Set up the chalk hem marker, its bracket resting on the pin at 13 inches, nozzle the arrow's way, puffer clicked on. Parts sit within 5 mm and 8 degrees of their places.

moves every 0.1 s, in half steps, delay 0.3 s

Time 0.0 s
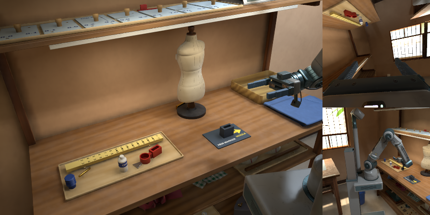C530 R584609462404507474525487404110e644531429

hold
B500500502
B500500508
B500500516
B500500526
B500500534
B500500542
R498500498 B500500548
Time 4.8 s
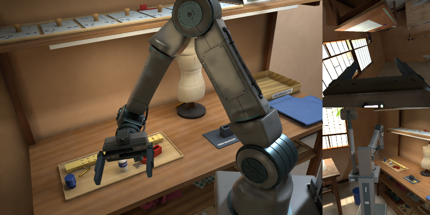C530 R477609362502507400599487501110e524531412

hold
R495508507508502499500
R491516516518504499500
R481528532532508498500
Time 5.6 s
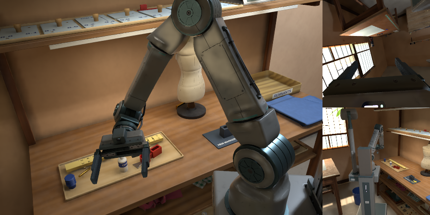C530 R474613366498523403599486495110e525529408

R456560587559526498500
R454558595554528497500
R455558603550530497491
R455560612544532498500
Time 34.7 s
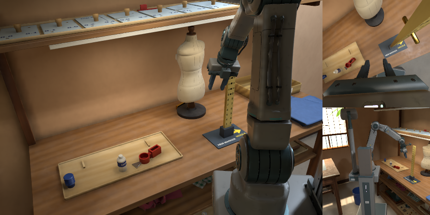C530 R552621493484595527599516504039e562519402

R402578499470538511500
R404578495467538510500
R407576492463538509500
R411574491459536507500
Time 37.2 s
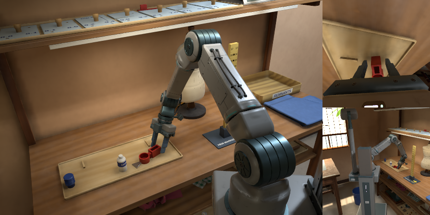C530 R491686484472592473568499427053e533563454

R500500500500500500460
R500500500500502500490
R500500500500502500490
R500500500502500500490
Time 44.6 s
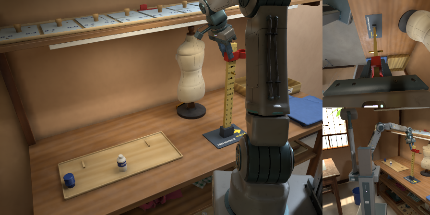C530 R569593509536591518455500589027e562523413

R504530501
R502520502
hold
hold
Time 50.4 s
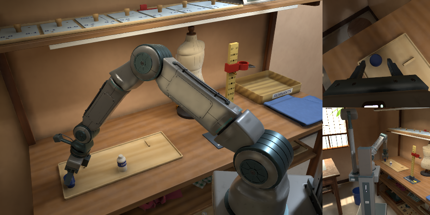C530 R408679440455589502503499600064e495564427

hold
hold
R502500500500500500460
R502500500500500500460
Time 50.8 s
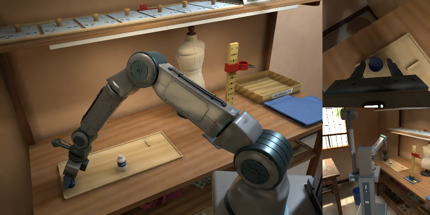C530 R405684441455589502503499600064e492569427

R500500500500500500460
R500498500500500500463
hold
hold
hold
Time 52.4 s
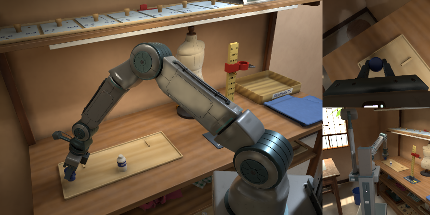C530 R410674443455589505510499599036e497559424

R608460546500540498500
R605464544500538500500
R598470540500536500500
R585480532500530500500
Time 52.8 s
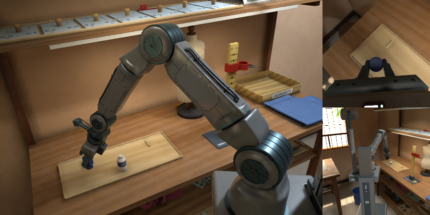C530 R428667450457589515531499595036e504548420

R567490525500524498500
R547502516502516498500
R526508510502510500500
R511510504
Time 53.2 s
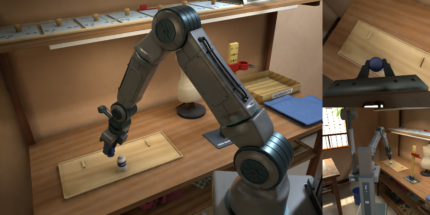C530 R449661459462589526556500583036e513538414

R505504503500502500500
hold
hold
R500508500
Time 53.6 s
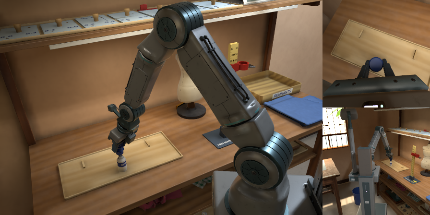C530 R454662460464589529561499579036e513537413

R500516500
R500522500
R500522498
R500522498
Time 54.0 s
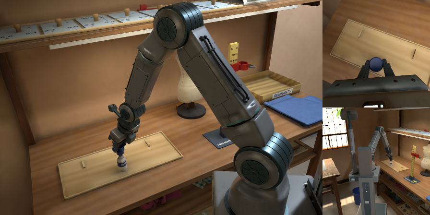C530 R455663461464589529561499579036e513538413

R500520500
R498518502
R498520502
R498526502
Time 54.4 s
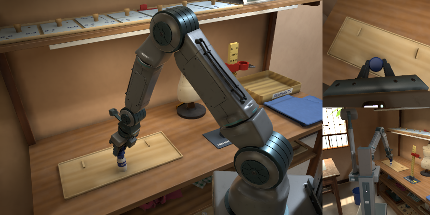C530 R455667460464589529561499579036e510540415

R498532500
R498536502
R498540502
R498542502
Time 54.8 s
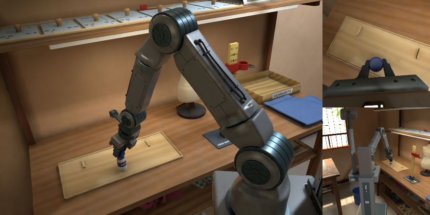C530 R455668460464589529561499579036e510541416

hold
hold
hold
R500522500
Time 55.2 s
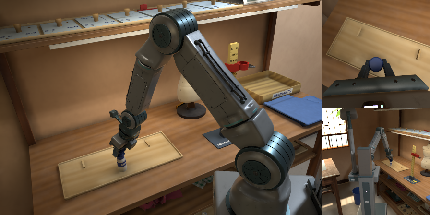C530 R454668461463588530561499579036e509541416

R500502500
R502472500
R508438501
R525412506500504500500
R551408511500510500500
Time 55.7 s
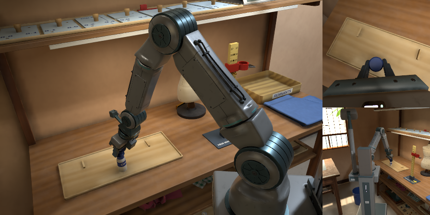C530 R454668461464589529561499579036e511540415

R577412521500516498500
R596414528500518498500
R607422532500520498500
R613426533500520500500
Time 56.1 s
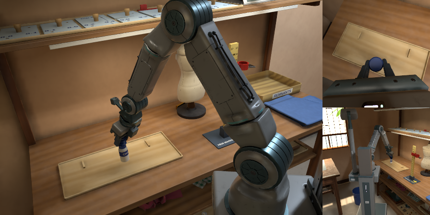C530 R459653462465589530564499577036e520532410

R613430533500520500500
R615430533500520500500
R615430531500520500500
R615430531500520500500
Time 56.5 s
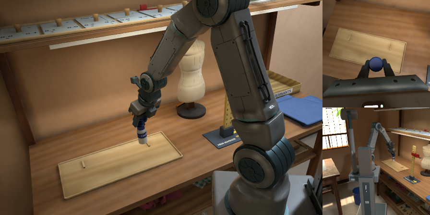C530 R480637468470589534574499568036e538522402

R617430528498518502500
R617432530498518502500
R619434530500516500500
R619436528500516500500
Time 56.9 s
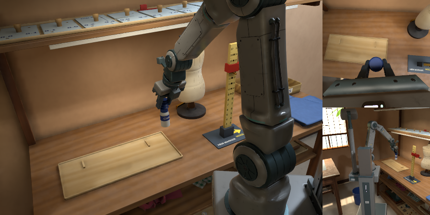C530 R507621475476589538583499555036e555517388

R621438530500516500500
R623442531500514498500
R624444533500514498500
R624448535500514498500
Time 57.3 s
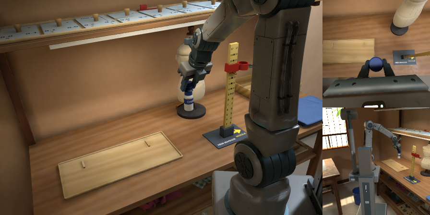C530 R528609480478589540588501547036e560516382

R626450537501514496500
R625450539501512496500
R621448544501512496500
R617450551502514498500
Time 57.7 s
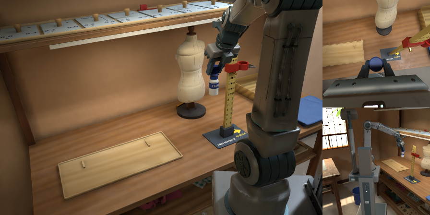C530 R553597486483589541593500538036e563516380

R604450559502514500500
R585450566502512500500
R556454573502512502500
R526460579503510506500
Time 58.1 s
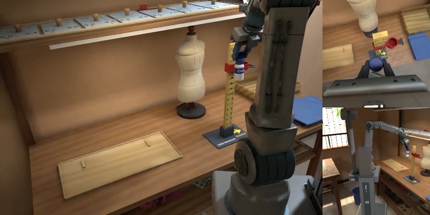C530 R581586496489589543596498528036e563517391

R499474575503508508500e503518564
R485488564503506506500
R483504542503504504500
R486514523500502502500
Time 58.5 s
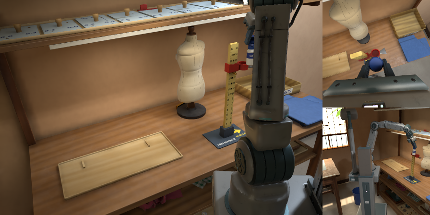C530 R591576512490589545598501520036e563521406

R493512507500502502500
hold
hold
hold
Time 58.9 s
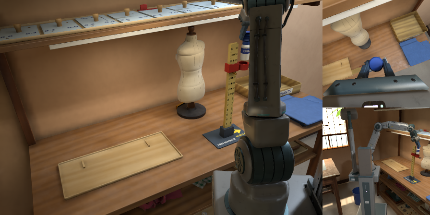C530 R588577519489588546598503518036e563522411

R500500500
hold
R502504500502500502500
R502508500
R502512498
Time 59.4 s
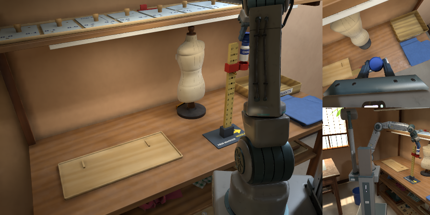C530 R588578519489588546598503517036e562522411

R500512498
R500510498
R500510500
R500512500
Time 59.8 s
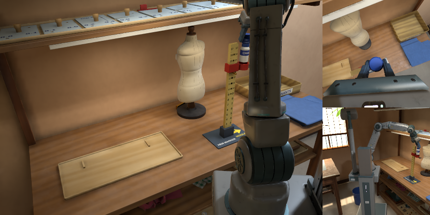C530 R588579519488588547598504517036e563522411

R498512500
R498510500
R498510498
R500512498
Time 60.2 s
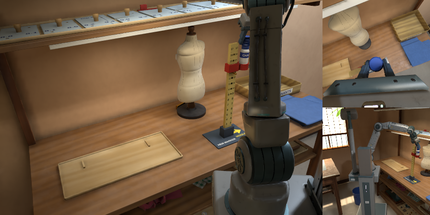C530 R588582519488588547598504517036e563522411

R500510498
R500510500
R500510500
hold
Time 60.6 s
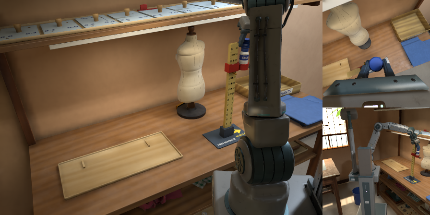C530 R588584519488588547598504518036e563522411

hold
R500498500500500500513
R500500500
hold
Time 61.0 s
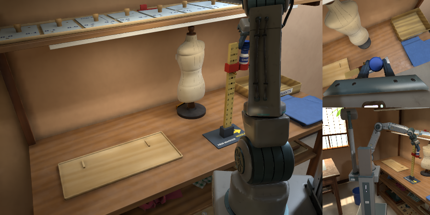C530 R588586519488588547598504517036e563522411

hold
hold
R501488494
R503472485
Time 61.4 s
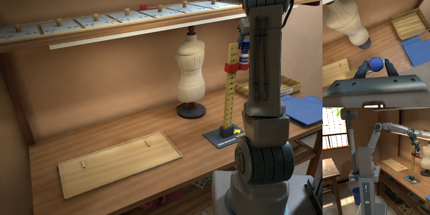C530 R588586519488588547598504517049e563522411

R505450473
R510432462502500500522
R510420456
R510420456500500500528
R508434464
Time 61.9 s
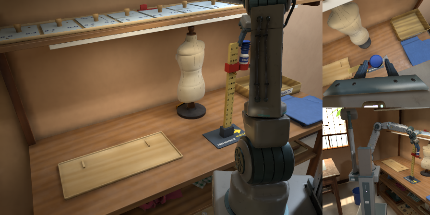C530 R588581516488588547598504517049e563521408

R506454477
R504474487
R503490493
hold
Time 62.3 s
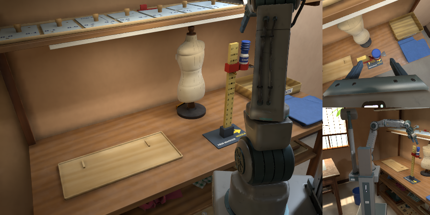C530 R590565508489587548598504517080e563519399

hold
hold
hold
hold
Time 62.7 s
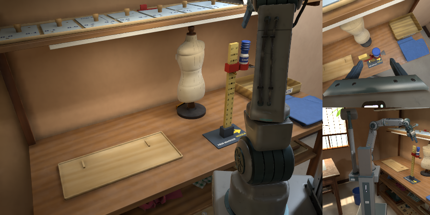C530 R591562506488587547598504517080e564518398

hold
hold
hold
hold
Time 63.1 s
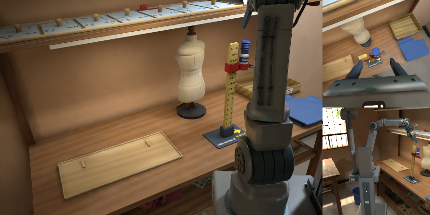C530 R591562506488587547598504517080e564518398

hold
hold
hold
hold
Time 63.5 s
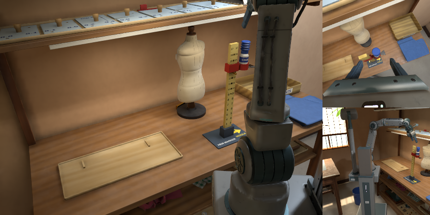C530 R591562506488587547598504517080e564518398

done
